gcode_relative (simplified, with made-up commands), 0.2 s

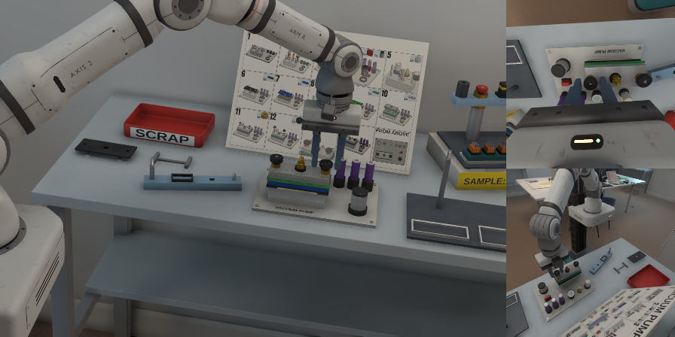R 446 -572 106, 0 -1 -100, 4 100 -1, 35. Base. Camera -1063 -479 863, 89 3 -46, 7 -99 7

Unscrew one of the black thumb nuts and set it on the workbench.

G91 G1 X0.1 Y0.4 Z-0.1 A-0.2 B-0.4 C-25.4 S34.5
